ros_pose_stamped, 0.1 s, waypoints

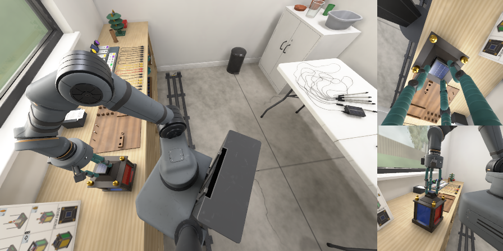R 396 127 216, 0 -1 -100, -19 98 -1, 56. Base. Camera -31 107 836, 23 -48 -85, -90 -43 0
pose: {position: {x: 0.3964, y: 0.1267, z: 0.2160}, orientation: {x: 0.094, y: -0.996, z: 0.005, w: 0.003}}
gripper: {position: 0.0556}
base: {forward: 0.0000, left: 0.0000, turn_left: 0.000}

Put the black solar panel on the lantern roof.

pose: {position: {x: 0.3964, y: 0.1267, z: 0.2090}, orientation: {x: 0.093, y: -0.996, z: 0.005, w: 0.002}}
gripper: {position: 0.0471}
base: {forward: -0.0001, left: 0.0000, turn_left: 0.000}
